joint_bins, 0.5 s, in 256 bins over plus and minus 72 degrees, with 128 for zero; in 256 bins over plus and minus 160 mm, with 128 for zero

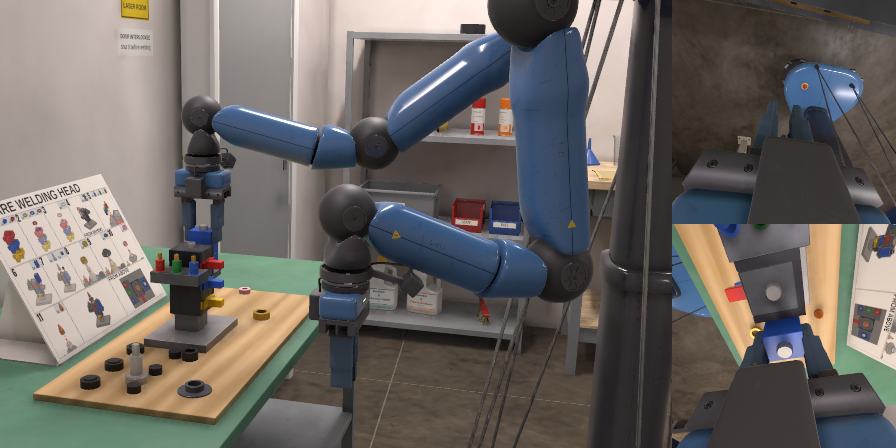R joints -16 45 60 0 -104 -75, 656 -56 1053, 0 0 -100, 100 1 0, 43. L joints 28 -17 129 0 -113 -27, 292 326 970, -1 0 -100, 0 -100 0, 18. Torso joints 801. Base. Camera 71 1314 1395, 23 -95 -21, -97 -24 3

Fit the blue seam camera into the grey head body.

128 127 126 128 131 128 91 128 128 128 128 128 128 48 128 128 128 128
